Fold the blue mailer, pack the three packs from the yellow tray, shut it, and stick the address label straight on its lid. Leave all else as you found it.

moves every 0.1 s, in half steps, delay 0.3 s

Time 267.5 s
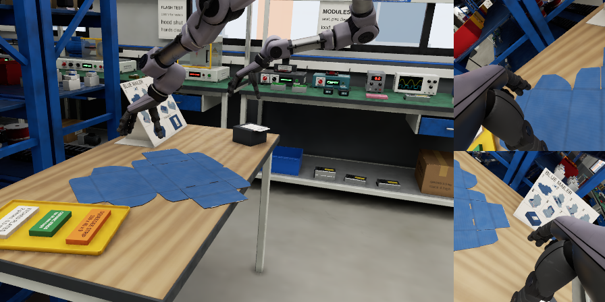C518 R520558628500600500404500529096t515488623i526605624m505606625r484606622l460602603e619490597 L437578543500600500596500471096t515512623i526395624m505394625r484394622l460398603e497481480

hold
Lt507496501i500497499m500499500
Lt537474501i501491496m500491499r500496499
Lt558443487i503475486m500478495r499486495l499495497
Lt551418467i504468477m500461482r497472485l498490493
Lt512411453i504470475m500464479r497469480l496483486
Lt486437463i502484485m500480487l496483484
Lt480468481i501495495m500493493r499491492l498493493
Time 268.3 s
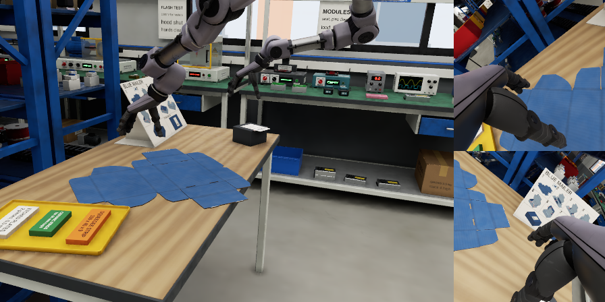C518 R520558628500600500404500529096t515488623i526605624m505606625r484606622l460602603e619490597 L437578543500600500596500471090t551490624i527386621m505384624r483389620l460397603e497481480

Lt487490496i500501502m500501500l500498498
Lt495506506i497526520m500526516r501510508
Lt491521512i494559528m500572516r505551520l505523514
Lt482535511i492581520m500598482r508591497l513563509
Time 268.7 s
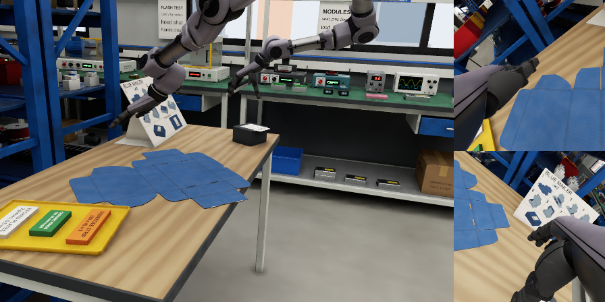C518 R520558628500600500404500529096t515488623i526605624m505606625r484606622l460602603e619490597 L437578543500600500596500471031t564401577i530359601m505350606r480358601l456379588e497481480

Lt470544502i493568505m500577454r507587459l516578478
Lt471537495m500535454r503550450l511555458
Lm500507478l504521464
Lt491509496m500501494r500502491
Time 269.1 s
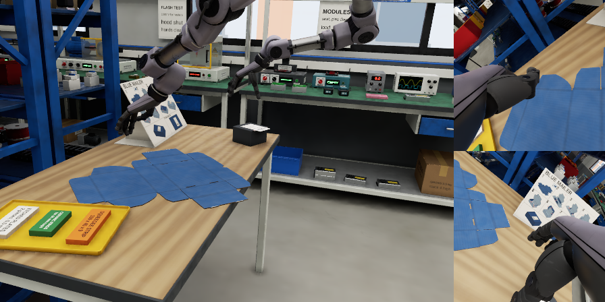C518 R520558628500600500404500529096t515488623i526605624m505606625r484606622l460602603e619490597 L437578543500600500596500471000t552417587i524413629m505421621r485410620l462407604e497481480

Lt496503497i500502499r500500494l500500495
Rt507504501i500503499m500501500 Lt497502498r500500496l500500496
Rt537527501i501509496m500509499r500504499 Lt498502498i500501500
Rt558557487i503525486m500522495r499514495l499505497 Ll500500499
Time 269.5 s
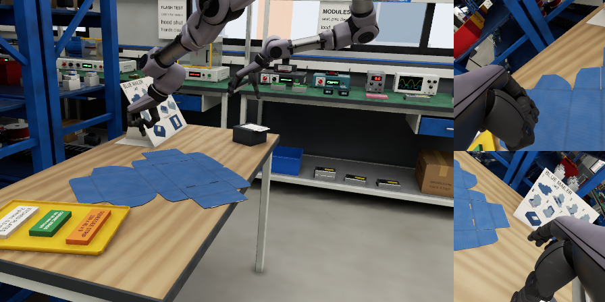C518 R520558628500600500404500529096t515488623i526605624m505606625r484606622l460602603e619490597 L437578543500600500596500471000t524453582i521451625m505456575r489460570l473463563e497481480

Rt551582467i504532477m500539482r497528485l498510493
Rt512589453i504530475m500536479r497531480l496517486
Rt487563463i502516485l496517484
Ri501505495m500508493r499509492l498507493
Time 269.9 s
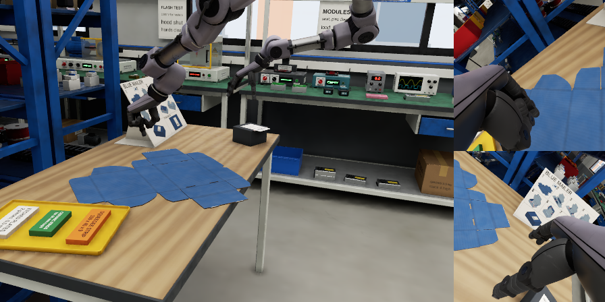C518 R520558628500600500404500529089t551511624i527614621m505616624r483611620l460603603e619490597 L437578543500600500596500471000t521456580i520452625m505456575r489460566l473463559e497481480

Rt488510496i500499502m500499501l500502498
Rt494494506i497474520m500478514r501489509
Rt491479512i494441528m500425517r505449520l505477514
Rt480466511i492419520m500400482r508409497l513437509
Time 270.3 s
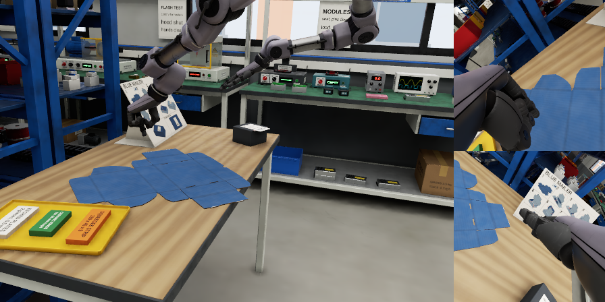C518 R520558628500600500404500529033t564599577i530641601m505652604r480641601l456621588e619490597 L437578543500600500596500471000t521456580i520453625m505456575r489460566l473462560e497481480

Rt467458501i493432505m500420456r507414459l516422478
Rt469457491i496460496m500464455r503450447l511445458
Rt477462483i498483496l504479464
Rt483466477m500499494
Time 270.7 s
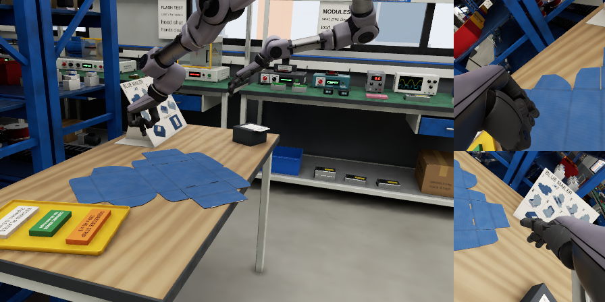C518 R520558628500600500404500529000t553589590i524588629m505579620r485590620l462593604e619490597 L437578543500600500596500471000t521456580i520453625m505456575r489460566l473462560e497481480

Rt490466478i500502500m500500498r500500497l500500494
Rt489458482i501506501
Rt493450513i501510502m500500499 L494502499503500502500
Rt496464525i501514505 L485504498507500507500
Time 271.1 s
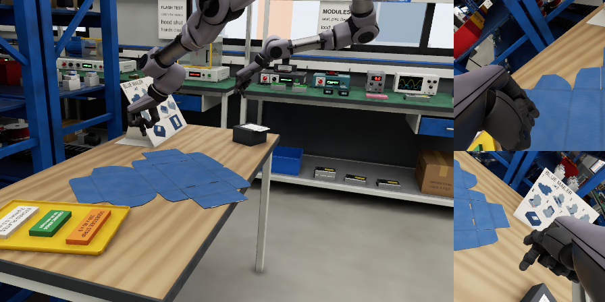C518 R520558628500600500404500529000t535587602i520543623m505543576r489540568l473537563e619490597 L437578543500600500596500471000t521456580i520453625m505456575r489460566l473462560e497481480

Rt496463525i501517507 L475506494512498512500
Rt496463526i502524511 L467506492514498516500
Rt496462526i502521510 L461506488519500519500
Rt497462526i502527513 L458506484523502524500
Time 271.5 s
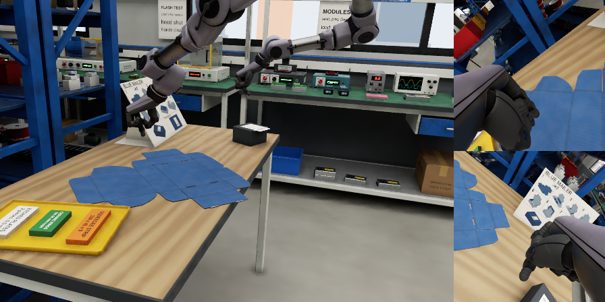C518 R520558628500600500404500529000t529580559i519525610m505544574r489540567l473538559e619490597 L435578543498600503596503471000t521456580i520453625m505456575r489460566l473462560e497482479

Rt497461527i502524512 L455504477527504528500
Ri502529515 L460502469528506531500
Ri502526514 L464496459531508533500
Rt497462524i502530517 L471486452532514536500
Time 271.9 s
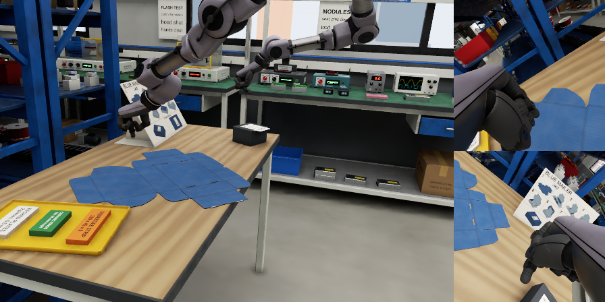C518 R520558628500600500404500529000t529580559i519521605m505544574r489540567l473538559e619490597 L427579541484597516594520473000t521456580i520453625m505456575r489460566l473462560e499489474

Rt496459527i502527517 L476472443530518539500e541562441
Rt497461525i502531519 L480456434529520541500
Rt496459525i502527517 L488442432525522536500
Rt496461527i502531518 L494430429519524535500
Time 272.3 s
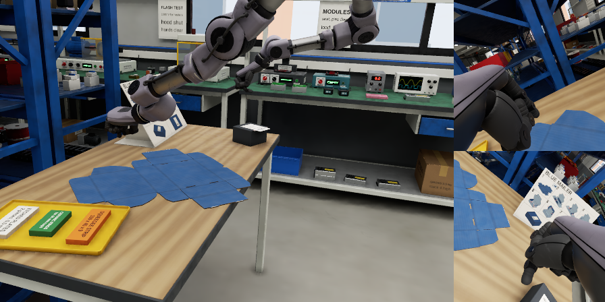C518 R520558628500600500404500529000t529580560i518519601m505544574r489540567l473538559e619490597 L418578534464585538584547474000t521456580i520453625m505456575r489460566l473462560e504501464

Rt496459527i502527517 L509428433513526532500
Rt496459525i502531519 L526430431508532529500
Rt496461527i502527517 L541438436501536522500
Rt496459527i502531518 L556444438497538517500
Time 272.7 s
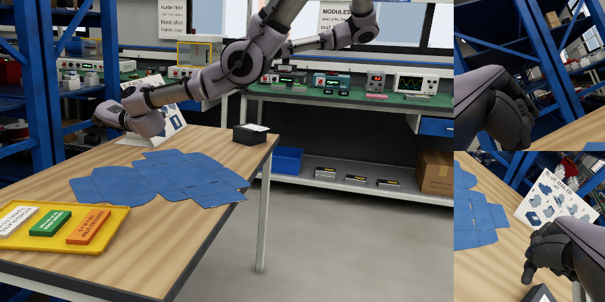C518 R520558628500600500404500529000t529580560i518520601m505544574r489540567l473538559e619490597 L414566521452566558564572472000t521456580i520453625m505456575r489460566l473462560e514512451

Rt496459525i502527516 L569452441490538513500
Rt496461526i502531519 L577460439483538508500
Rt496459527i502527517 L583468441479536504500
Rt496459525i502531519 L583476445477532500500
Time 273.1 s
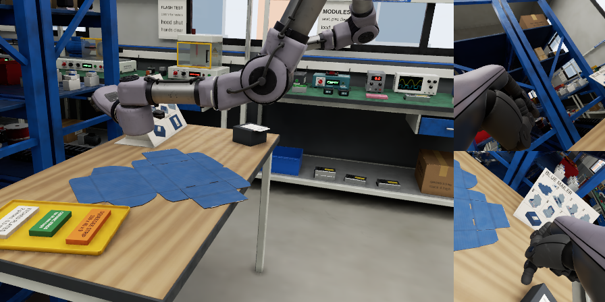C518 R520558628500600500404500529000t529580560i518520601m505544574r489540567l473538559e619490598 L423552507458557571542581459000t521456580i520453625m505456575r489460566l473462560e524519437

Rt496461527i502527517 L584478443472530497500
Rt496459527i502531519 L581482444470526496500
Rt496459525i502527517 L575484447470522496500
Rt496461526i502531518 L571486450471518494500
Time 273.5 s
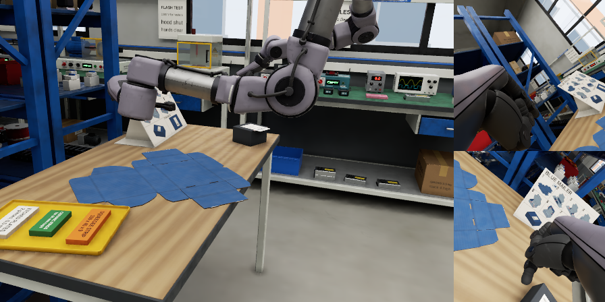C518 R520558628500600500404500529000t529579560i518520601m505544574r489540567l473538559e619490598 L441545495474567570526575439000t521456580i520453625m505456575r489460566l473462560e534522424

Rt496459527i502527516 L561486453472514492500
Rt496459525i502531518 L553488460474510493500
Rt496461526i502527517 L545488464477508495500
Rt496459527i502531519 L539490470482506496500
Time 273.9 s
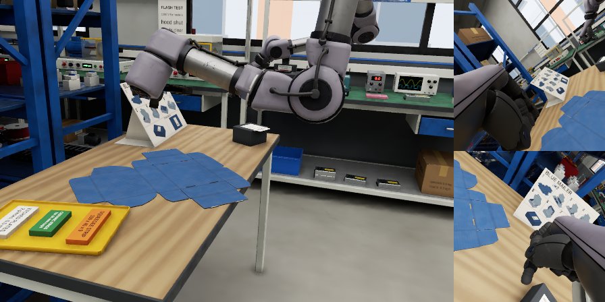C518 R520558628500600500404500529000t529579560i518520601m505544574r489540567l473538559e619490598 L458542482487582556516557420000t521456580i520453625m505456575r489460566l473462560e543522413

Rt496459525i502528518 L529492476486504496500
Rt496461526i502531519 L518494485489502498500
Rt496459527i502527517 L511496490
Rt496459525i502531518 L505498496498500499500
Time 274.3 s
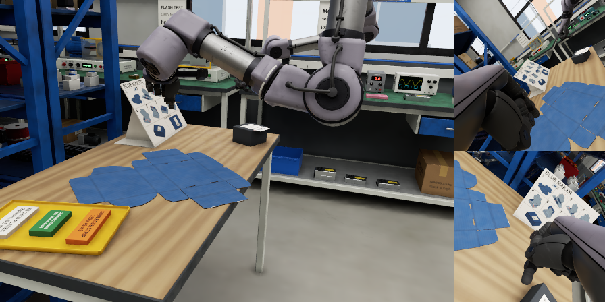C518 R520558628500600500404500529000t529579560i518520601m505544574r489540567l473538559e619490597 L469540473493591541513542410000t521456580i520453625m505456575r489460566l473462560e548521406

Rt496461526i502527517
Rt495459527i502531518
Rt496459525i502527517
R493498496499498502500t496461526i502531518
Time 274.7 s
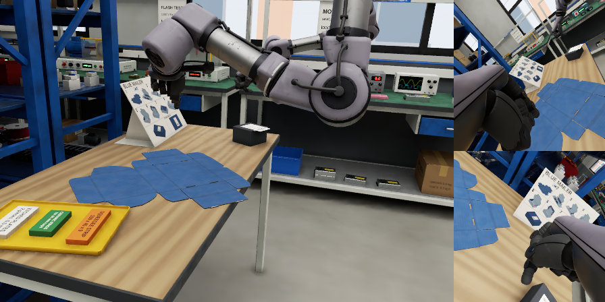C518 R520558628500600500404500529000t529579560i518520601m505544574r489540567l473538559e619490597 L472540471495593537513537408000t521456580i520453625m505456575r489460566l473462560e549521404

R455490475500490507500t495460527i502528517 L499500502
R410480452501480514500t496459525i502531519
R387476440498474518500t496461526i502528518
R387474440497474520500t495459527i502531519
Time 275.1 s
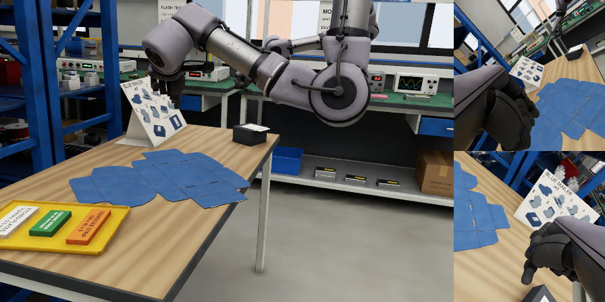C518 R519558628499600500404499527000t529579560i518520601m505544574r489540567l473538559e619490597 L472540471495593537513537408000t521456580i520453625m505456575r489460566l473462560e549521404

R387474440499474521500t496459525i502527517
R387476440499474521500t496461526i502531518 L502500501
R388476441498474518500t495460527i502527517
R388474441498474518500t496460525i502531519
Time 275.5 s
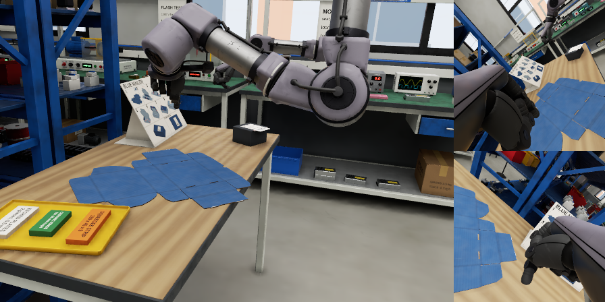C518 R495553615486599498401486510000t529579560i518520601m505544574r489540567l473538559e604506587 L472540471495593537513537408000t521456580i520453625m505456575r489460566l473462560e549521405

R388476441499474521500t496461526i502528517
R388476441499474521500t495460526i502531518
R388476441498474518500t496460525i502527517
R387474443498474518500t496461526i502531519
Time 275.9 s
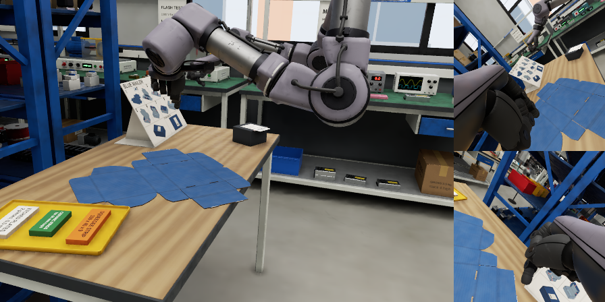C518 R470547602473596493404472490000t529579560i518520602m505544574r489540567l473538559e582514577 L472540471495593537513537408000t521456580i520453625m505456575r489460566l473462560e549521405

R389476444499476521500t495460527i502528517
R395478445500476519500t496460525i502531518
R437486466500486512500t496461526i502528517
R480494490t495460526i502531519
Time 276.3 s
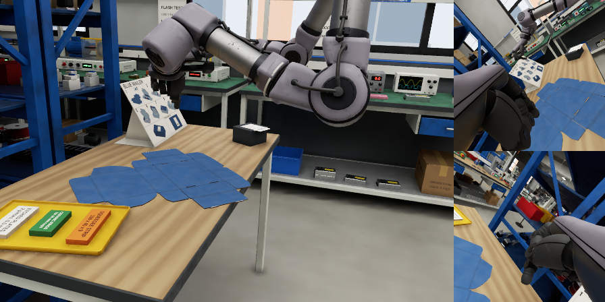C518 R445542589462591485413459472000t529579560i518520601m505544574r489540567l473538559e558513569 L472540471495593537513537408000t521456580i520453625m505456575r489460566l473462560e549521405

Rt496460525i502528518
Rt496461526i502531519
R500500500t495460526i502528518 B500500499
Rt496460525i502531519 B501497489
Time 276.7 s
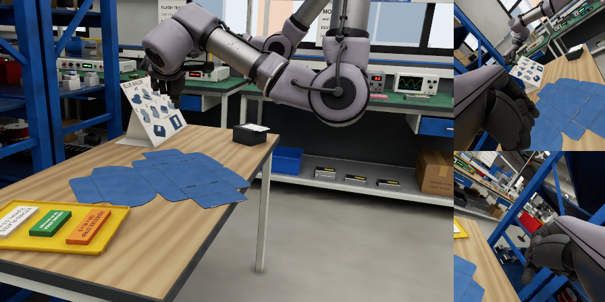C518 R433540583457588482419453465000t529579560i518519600m505544574r489540567l473538559e544508566 L472540471495593537513537408000t521456580i520453625m505456575r489460566l473462560e549521405

Rt496461526i502528517 L500500500 B502492473
Rt495460526i502531519 B504487456
Rt496460525i502528517 B505484444
Rt496461526i502531519 B505483440
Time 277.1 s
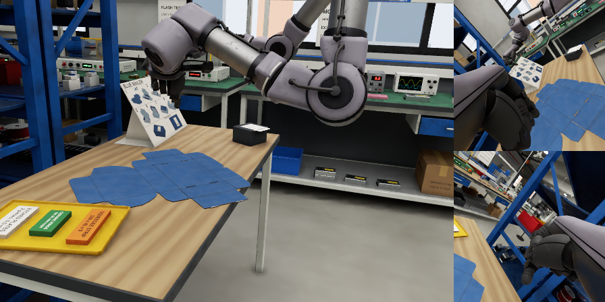C518 R435540586456588483418453467000t529579560i518520601m505544574r489540567l473538559e546508566 L472540474495593537511537408000t521456580i520453625m505456575r489460566l473462560e548521406

Rt495460526i502527517 B504485446
Rt496460525i502531519 B503488458
Rt496461526i502528517 B502493476
Rt495460526i502531519
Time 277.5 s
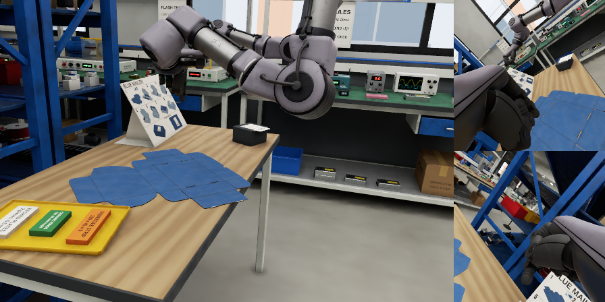C518 R455539616454588490414453481000t529579560i518520601m505544574r489540567l473538559e559508577 L472540499502593537496537407000t521456580i520453625m505456575r489460566l473462560e538521418

Rt496460525i502528517
Rt496461526i502531519
Rt495460526i502527517
Rt496460525i502531519
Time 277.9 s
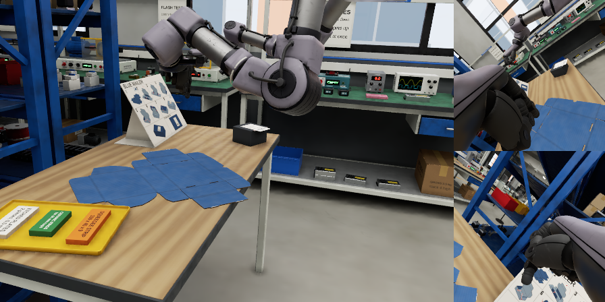C518 R464540626453588493413453487000t529579560i518520601m505544574r489540567l473538559e568508582 L474540509504593537490537408000t521456580i520453625m505456575r489460566l473462560e533521425

Rt496461526i502528517
Rt495460526i502531519
Rt496460525i502528517
Rt496461526i502531519
Rt495460526i502528517
R500502500t496460525i502532519 L500502500
R500508500t496462526i502528518e500508500 L500508500e500508500
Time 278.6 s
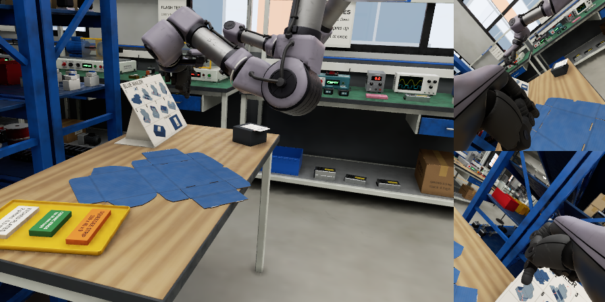C518 R464540626454588493413453486000t529579560i518519600m505544574r489540567l473538559e568508582 L474540508504593537490537408000t521456580i520453625m505456575r489460566l473462560e533521425

R500516500t495460526i502532520e500518500 L500516500e500518500
R500526500t496460525i502528518e500528500 L500526500e500528500
R500534500t496461526i502531519e500534500 L500534500e500534500
R500542500t495460526i502528517e500540500 L500542500e500540500
R500548500t496460525i502531519e500542500 L500548500e502542501
